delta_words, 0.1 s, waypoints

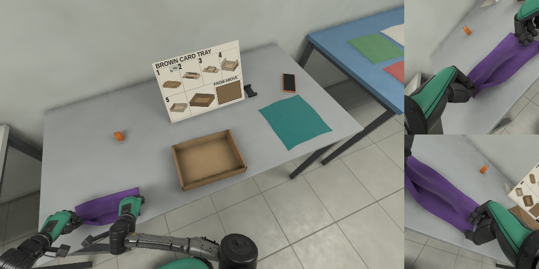R -301 785 123, 0 100 3, -28 -3 96, 20, tips 15 29 124, 21 64 126, 4 64 125, -13 65 121, -27 66 110. L -498 762 74, 0 100 3, 7 3 -100, 0, tips 15 -46 124, 22 -51 126, 4 -48 125, -13 -47 121, -28 -49 109. Base. Camera 1601, -3 86 51, 100 4 0

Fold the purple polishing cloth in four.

R down 6 near 1 tipaway 0t499499500m500499500r500500500l499500500 L right 0t506460474i496526486m502513493r500500500l500499500 B500500500
